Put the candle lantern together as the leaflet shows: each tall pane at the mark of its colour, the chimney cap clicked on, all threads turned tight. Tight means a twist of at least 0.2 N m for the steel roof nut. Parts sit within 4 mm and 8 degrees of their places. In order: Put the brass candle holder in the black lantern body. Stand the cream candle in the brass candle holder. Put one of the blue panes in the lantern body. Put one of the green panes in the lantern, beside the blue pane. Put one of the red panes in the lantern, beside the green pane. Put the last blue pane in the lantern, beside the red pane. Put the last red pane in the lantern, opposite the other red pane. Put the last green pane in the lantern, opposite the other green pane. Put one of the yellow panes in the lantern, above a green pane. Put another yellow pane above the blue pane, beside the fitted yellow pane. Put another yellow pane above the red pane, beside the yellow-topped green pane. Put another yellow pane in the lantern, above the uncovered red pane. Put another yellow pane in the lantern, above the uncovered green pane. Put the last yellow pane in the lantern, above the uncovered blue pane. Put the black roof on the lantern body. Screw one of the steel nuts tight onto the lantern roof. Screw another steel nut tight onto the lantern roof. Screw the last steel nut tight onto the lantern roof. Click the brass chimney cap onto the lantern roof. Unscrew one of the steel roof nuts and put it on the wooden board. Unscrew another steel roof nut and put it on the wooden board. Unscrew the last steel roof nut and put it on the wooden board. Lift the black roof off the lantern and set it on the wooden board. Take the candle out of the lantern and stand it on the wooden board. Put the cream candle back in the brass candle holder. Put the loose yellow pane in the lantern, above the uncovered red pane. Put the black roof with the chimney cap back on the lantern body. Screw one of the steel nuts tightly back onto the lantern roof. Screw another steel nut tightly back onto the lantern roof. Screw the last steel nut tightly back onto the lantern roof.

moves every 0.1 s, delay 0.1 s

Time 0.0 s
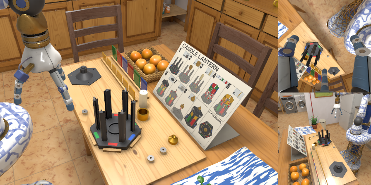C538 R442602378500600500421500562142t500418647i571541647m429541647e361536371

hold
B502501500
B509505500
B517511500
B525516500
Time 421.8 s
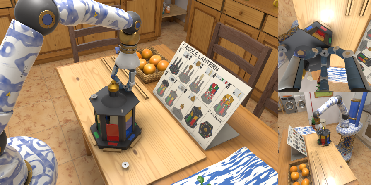C538 R489640440494599491600507507019t500483646i514509644m484507646e441554389

R499500501504446506500i485488491m523495488
R499500502504446506500t500514492i485489491m521496489
R499500502503447506500t500514493i486490492m520496490e512502492
R499500502503447506500t500513493m518496491
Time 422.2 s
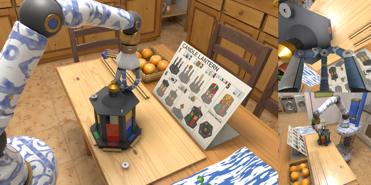C538 R490640440494599491562511578019t500482646i516508645m485507645e445554386

R498500501504446506500t500514493
R498500501504446506500
R498500501504446506500t500515492i483492491
R498500501504447506500
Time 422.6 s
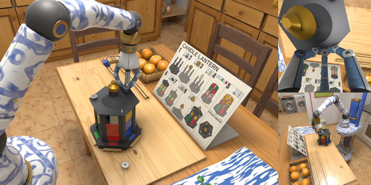C538 R490640440494599491484508598019t500482646i517507645m486508645e449555382

R498500501504447506500
R498500501503446505500i481491489m516494492
R497500501503446505500
R498500501504447506500t500515492i479490488m517493491
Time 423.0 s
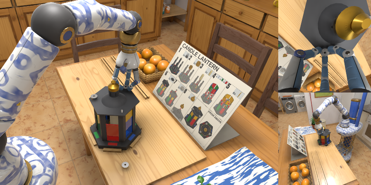C538 R490640440494599491416500555019t500483646i517508646m487508644e453556379

R498500500504447506500t500512495i484492492m513495494
R498499500504446505500t500504498i494497497m504498498
R498499500504450505500t500499500i501500500m499500500
R499500500502469504500t500498500
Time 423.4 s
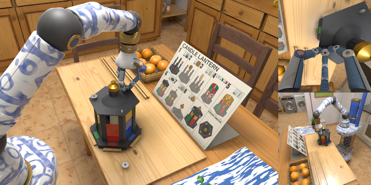C538 R489639440494599491403492476019t500483645i518508646m487509645e457558376

R499499500t500498500i501501500m499501500
R500497500500499500500
R500495500500504500500t500499500m499501500
R500494500499524499500i500500499
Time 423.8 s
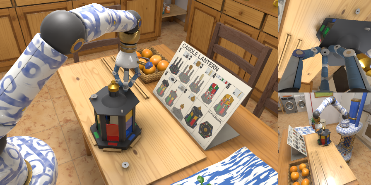C538 R489639440494599490414490450024t500480646i520509647m485510645e458558375

R500494499499546498500t500499500i500501500m498501500
R500496499498555497500t500498501i501502500m497501501
R500498499496556496500i499502500
R500500500494556495500t500499501
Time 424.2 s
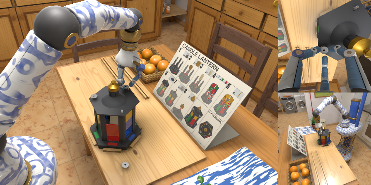C538 R489637440492599494400492506026t500479646i520510646m483510645e455556376

R500500500493556494500i499500500m499500501
R500500500493556494500
R500500500495556495500
R500500500496556495500
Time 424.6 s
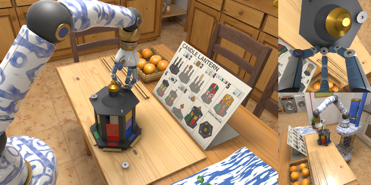C538 R489637440494599491440503580028t500478647i519511646m481511647e450554380

R500500500496552495500
R500499500497532497500
R500499500499511499500
hold
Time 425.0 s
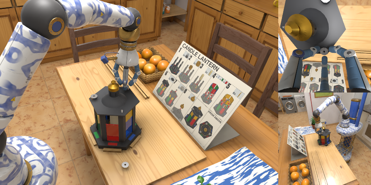C538 R489637440494599491506510599028t500478647i519511646m481511647e447553383

R500500500
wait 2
R500504499
R501508499t500503500i498499501m503498500
R501507499t500503499i497498499m504498498
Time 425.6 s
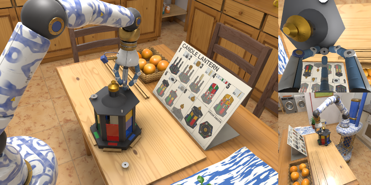C538 R489637440494599491507509599028t500478647i519511646m481511647e447554383

R500504500t500513495i485492493m515491492
R500502500t500501499i499499499m501499499
R500501500501497500500t500506498i493496497m508496497
R499500499504478500500t500511496i487492494m514492494e502497490
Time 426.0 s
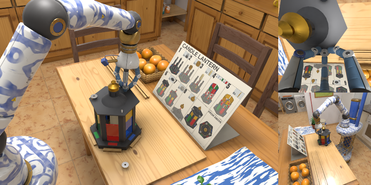C538 R489639440494599491507509599021t500481646i515509645m484509645e447554383

R499500499507458499500t500517492i480488488m521488488
R499500499508450498500t500518491i479487487m522487486
R499500499507452497500m522487486
R499500499504470498500t500516492i482488489m520488488
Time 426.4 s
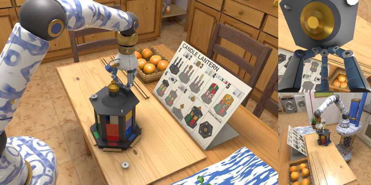C538 R489640440499600497456502590019t500482646i514509645m485509646e448552377

R500500500501490499500t500515493i483488490m518489489
Rt500514493i485489491
Rm517490490
Rt500509496i491493495m510493494
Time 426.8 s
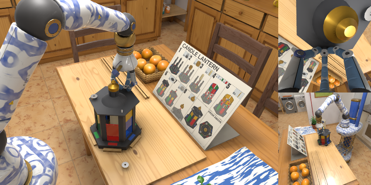C538 R489639440501600500434500575019t500482646i514509645m486509646e448550375

R500498500
R500496500m510493495
R500494500
R500494500
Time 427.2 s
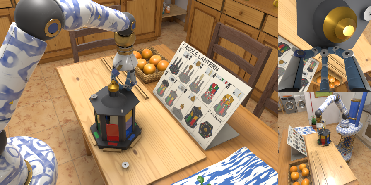C538 R489639440501600500434500575019t500481646i515509646m485509646e447550375

R500495500
hold
hold
R500499500
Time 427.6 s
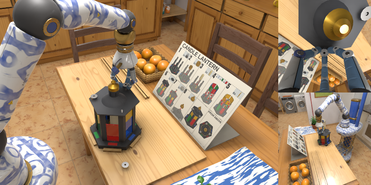C538 R489637440501600500434500575020t500481646i515509646m485509646e447550375

R500493499
R502484498500502500500i492492495m511493494
R508476491500505500500
R514472483500509501500
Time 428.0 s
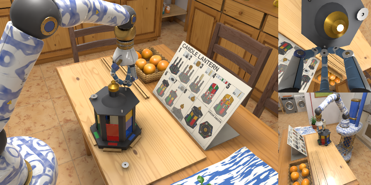C538 R490632439501600501436500577020t500481646i515509646m485509646e446549374

R521480475500514501500
R525493469499517501500t500511495i489492494m512491493
R527503468499517501500t500510496i490493495m510492494
R526508468499518501500
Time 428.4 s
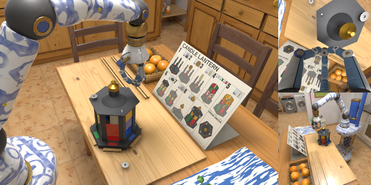C538 R500626428500600500454500589020t500481646i515509646m485509646e446547369

R524514470499518500500
R522520472499518500500i491493495
R521524474499518500500
R520527476499517500500
